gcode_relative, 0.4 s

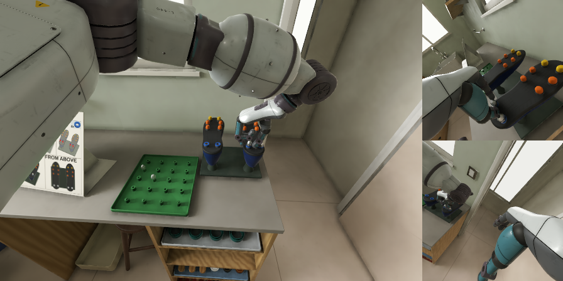R 469 -432 469, 0 0 -100, 100 0 0, 119, tips 21 -14 152, 30 130 154, 6 130 155. L 706 -103 174, 1 1 -100, -18 -98 -1, 10, tips 21 -37 153, 23 -80 155, 8 -54 93. Base. Head 3 36. Camera 243 5 514, 81 4 -59, 5 -100 0

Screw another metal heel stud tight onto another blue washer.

T2 G91 G1 X0.0 Y0.5 Z0.9 A0.2 B0.0 C-1.3 S6.1
T2 M100 (thumb) 0.5 -4.5 0.3
T2 M100 (index) 0.2 4.0 0.2
